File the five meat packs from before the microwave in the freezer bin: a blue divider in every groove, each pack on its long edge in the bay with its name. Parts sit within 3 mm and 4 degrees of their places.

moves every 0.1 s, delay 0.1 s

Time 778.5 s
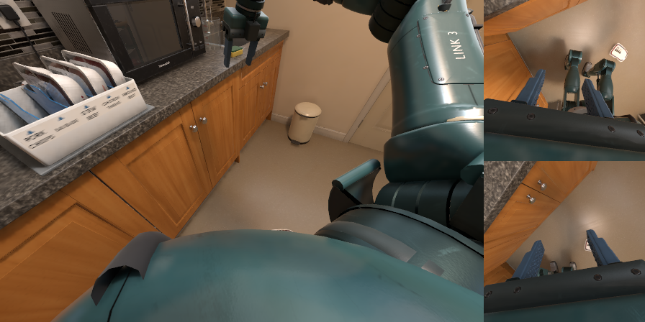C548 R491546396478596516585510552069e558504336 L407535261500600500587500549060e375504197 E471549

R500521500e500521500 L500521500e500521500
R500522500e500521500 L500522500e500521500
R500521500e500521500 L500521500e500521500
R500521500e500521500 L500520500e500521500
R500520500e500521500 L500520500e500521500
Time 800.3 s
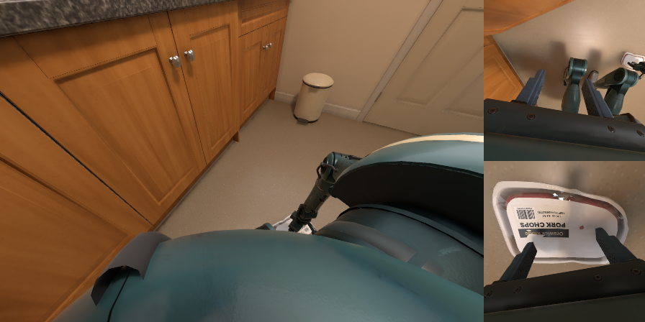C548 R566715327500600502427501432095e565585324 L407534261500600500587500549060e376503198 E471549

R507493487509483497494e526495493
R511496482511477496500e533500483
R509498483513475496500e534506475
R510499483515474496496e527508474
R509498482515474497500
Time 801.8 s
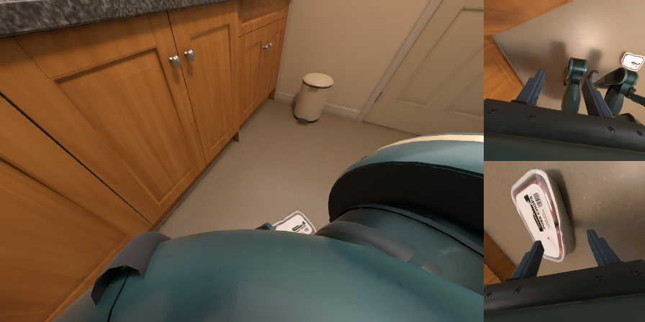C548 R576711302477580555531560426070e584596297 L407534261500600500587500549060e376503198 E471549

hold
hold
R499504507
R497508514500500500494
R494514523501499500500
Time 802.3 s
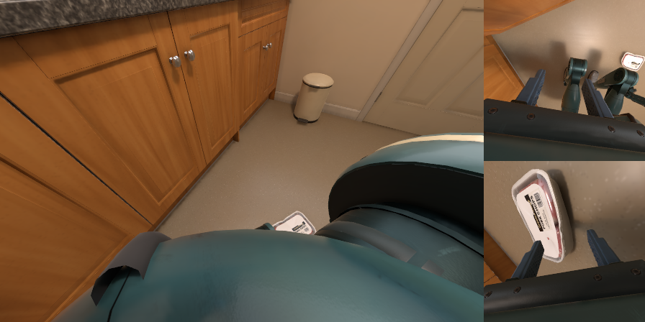C548 R576713305476580555532560427065e583597296 L407534261500600500587500549060e376503198 E471549

R493518528501498500494
R494519526
R495517518500499500497
R497515511
R498512507
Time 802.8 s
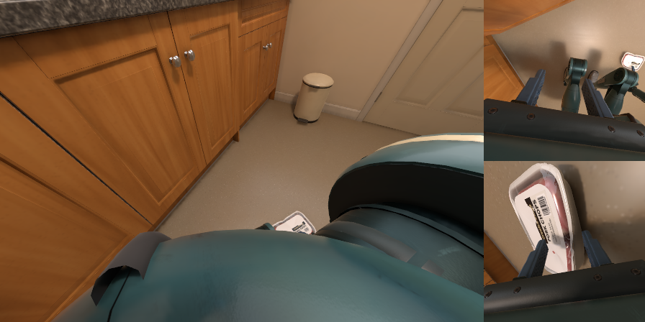C548 R572722316474579556533561428056e573605290 L407534261500600500587500549060e376503198 E471549

R498509504
R499505502
R500502501
hold
hold
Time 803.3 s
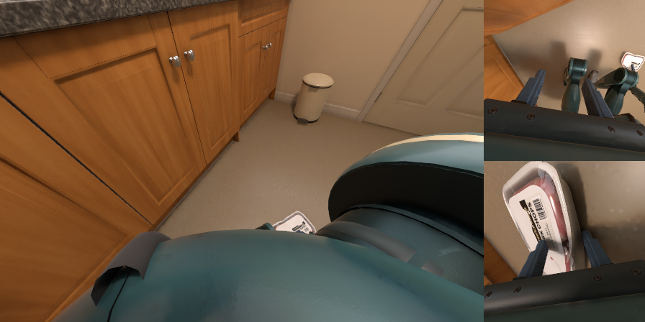C548 R572724317474579555533561428056e569608285 L407534261500600500587500549060e376503198 E471549

R500500500500500500494
hold
hold
R500500501500500500494
hold
R500500500500500500494
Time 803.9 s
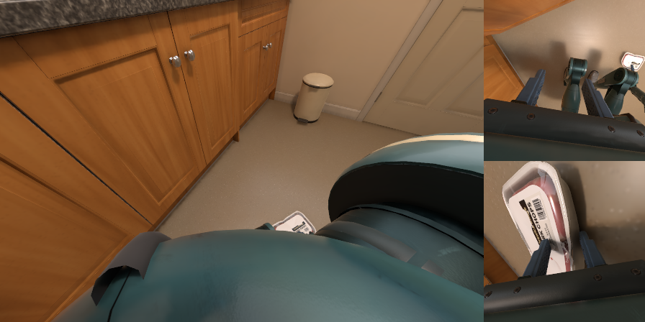C548 R572725317474579555533561428045e569608285 L407534261500600500587500549060e376503198 E471549

hold
R500500500500500500494
hold
R500500500500500500494
hold
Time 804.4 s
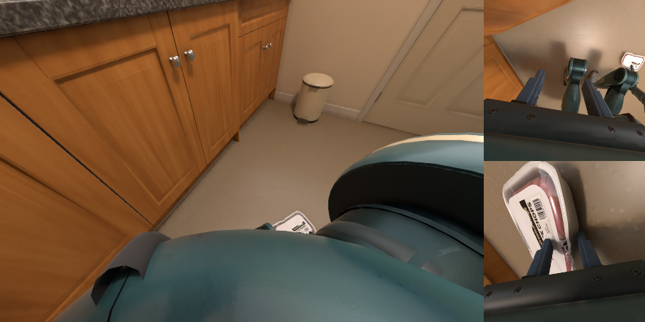C548 R572725317474579555533561428039e569608285 L407534261500600500587500549060e376503198 E471549

R500500500500500500494
hold
hold
R500500500500500500494
hold
hold
hold
R500500500500500500494
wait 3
R500500500500500500494
hold
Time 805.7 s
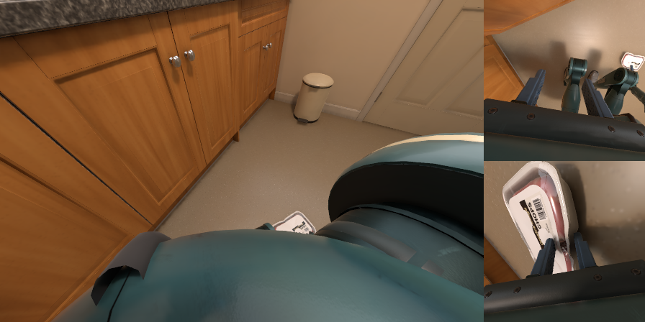C548 R572725317475579556533561428030e569608285 L407534261500600500587500549060e376503198 E471549

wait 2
R500500500500499500494
hold
R500500499
hold
R500500500500500500494
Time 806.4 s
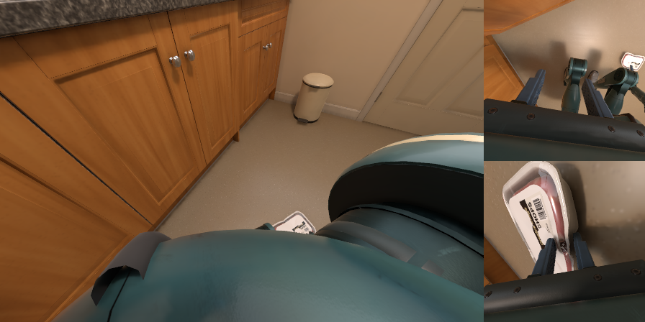C548 R572725317475579555533561428027e569608285 L407534261500600500587500549060e376503198 E471549

hold
R500500500500500500504
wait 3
R500500500500500500504
hold
hold
R502498499498499499500
R501493500496499498500
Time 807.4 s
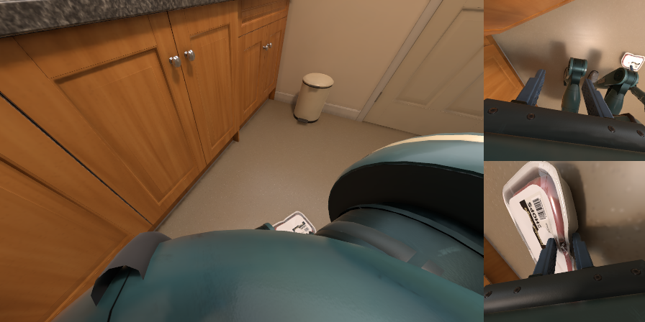C548 R572725317475579556533561428026e569608285 L407534261500600500587500549060e376503198 E471549

R500485500492500496500
R499478501489500495504
R499473500487499495500
R499469499486499495504
R501463497486500495500
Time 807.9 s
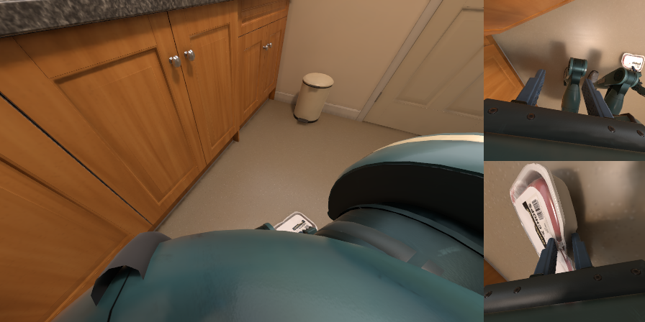C548 R572716317482589542537546419024e581593305 L407534261500600500587500549060e375503198 E471549

R501459496487500496504e526457522
R502458494490500496500e526458513
R502458493492499497504e525461506
R503457491494499498500e526462500
R505456489496500499500e526462495
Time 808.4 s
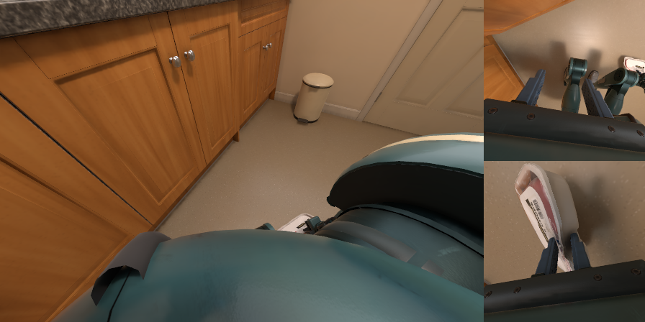C548 R573696314491597521541523412021e594570316 L407534261500600500587500549060e375503197 E471549

R505457488498500500504e525464490
R505459488499500500500e523467486
R504468491499500500500e517475487
R503477494e512482489
R501487497e506490494
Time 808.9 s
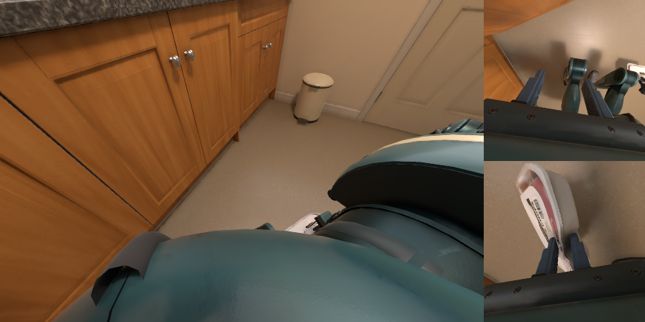C548 R576675308493599516541517410020e606552312 L407534261500600500587500549060e376503198 E471549

Re502497497
hold
hold
hold
hold
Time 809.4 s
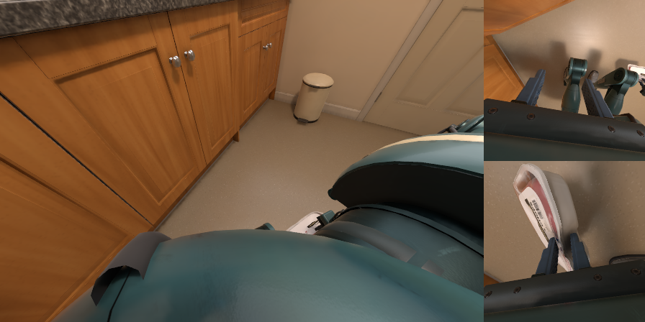C548 R576673307493599515541517410020e607550311 L407534261500600500587500549060e375503197 E471549

hold
hold
hold
hold
hold
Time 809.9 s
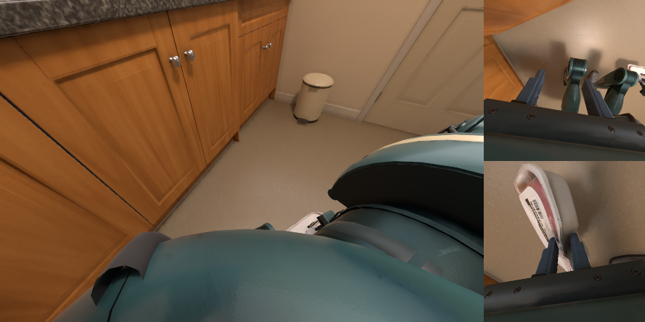C548 R576673307493599515541517410020e607550311 L407534261500600500587500549060e375503197 E471549

hold
hold
hold
hold
hold
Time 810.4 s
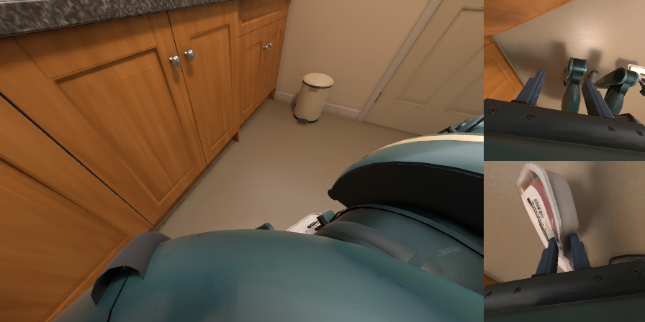C548 R576673307493599515541517410020e607550311 L407534261500600500587500549060e375503197 E471549

hold
hold
hold
hold
hold
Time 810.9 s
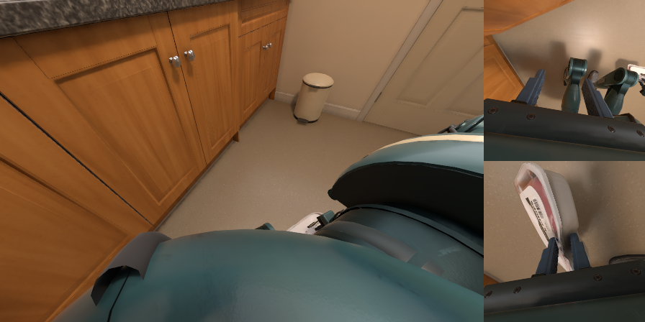C548 R576673307493599515541517410021e607550311 L407534261500600500587500549060e375503197 E471549

hold
hold
hold
hold
hold
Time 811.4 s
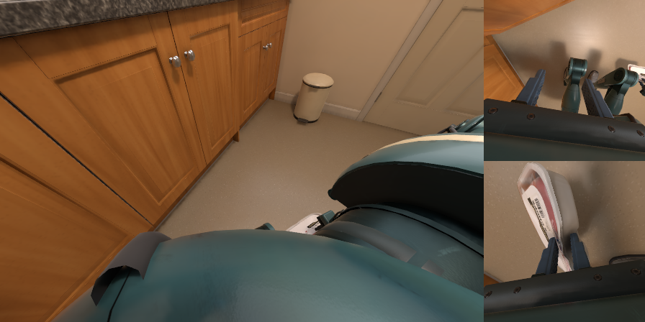C548 R576673307493599515541517410020e607550311 L407534261500600500587500549060e375503197 E471549

hold
hold
hold
hold
hold
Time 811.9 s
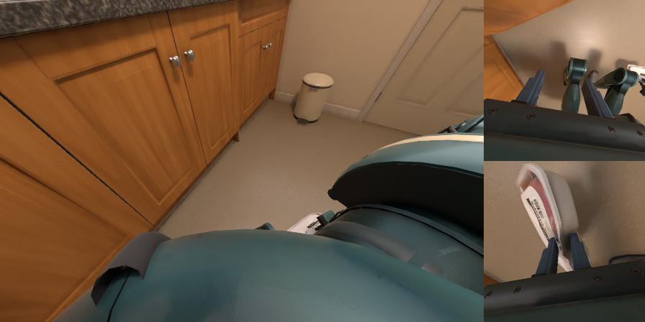C548 R576673307493599515541517410020e607550311 L407534261500600500587500549060e375503197 E471549

hold
hold
hold
hold
hold
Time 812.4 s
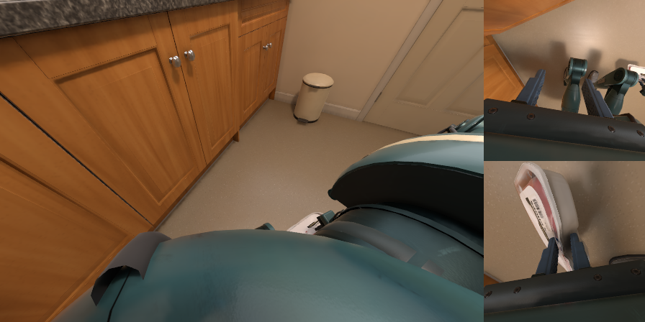C548 R576673307493599515541517410020e607550311 L407534261500600500587500549060e375503197 E471549

hold
hold
hold
hold
hold
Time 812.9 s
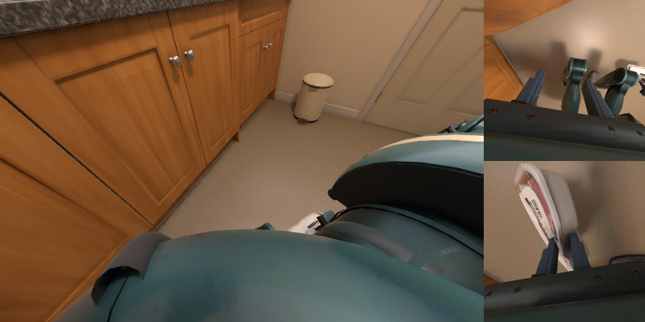C548 R576673307493599515541517410020e607550311 L407534261500600500587500549060e375503197 E471549

hold
hold
hold
hold
hold
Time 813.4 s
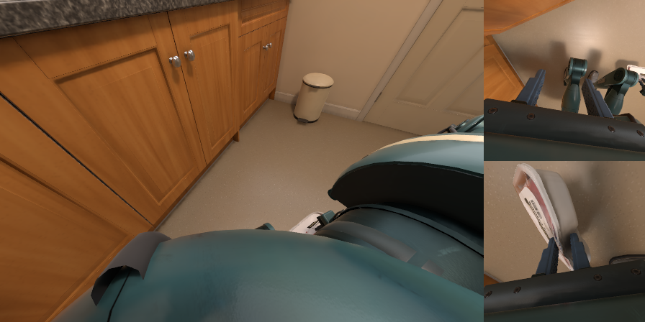C548 R576673307493599515541517410020e607550311 L407534261500600500587500549060e375503197 E471549

hold
hold
hold
hold
hold
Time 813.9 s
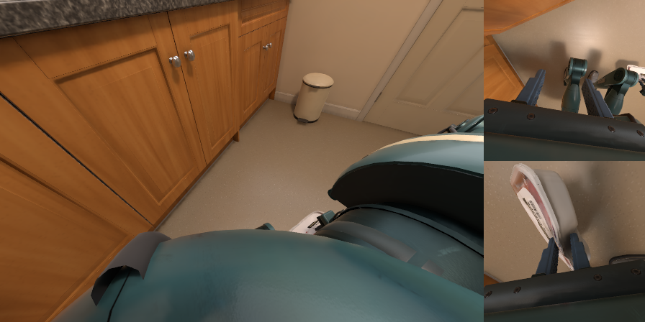C548 R576673307493599515541517410020e607550311 L407534261500600500587500549060e375503197 E471549

hold
hold
hold
hold
hold
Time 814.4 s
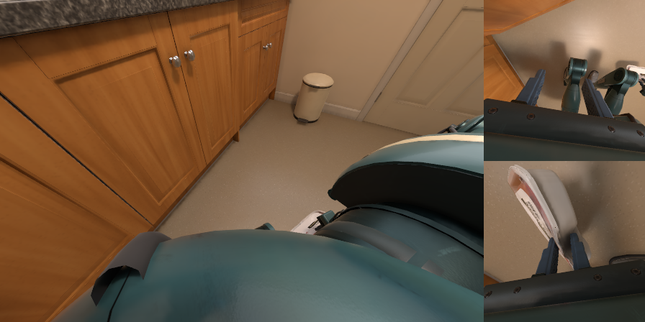C548 R576673307493599515541517410020e607550311 L407534261500600500587500549060e375503197 E471549

hold
hold
R500498500500500500504
hold
hold
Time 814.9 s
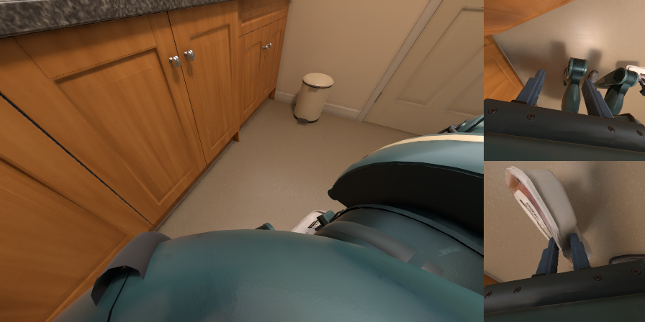C548 R576673307493599515541517410020e607550311 L407534261500600500587500549060e375503197 E471549

hold
R500498501
hold
hold
hold
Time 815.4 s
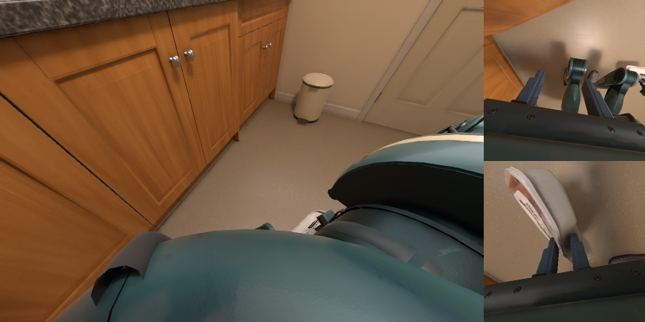C548 R576673307493599515541516410020e607550311 L407534261500600500587500549060e375503197 E471549

R506498503
R514498506500499500500
R526499510499499499500
R535501514498499499500
R541501516498499499500
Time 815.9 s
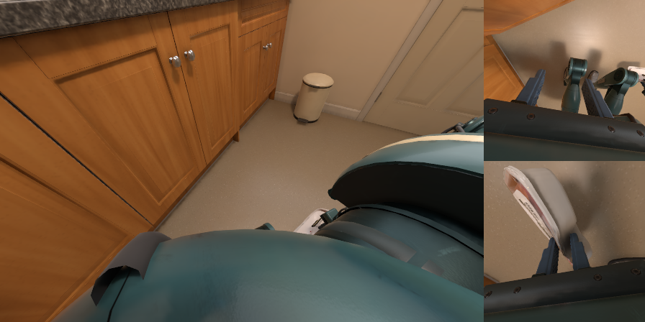C548 R582673310493599514542515410020e608548310 L407534261500600500587500549060e375503197 E471549

R544500517498499498500
R545499517498499498500
R544499517498500499500
R543500517498500499500
R542500518498499498500
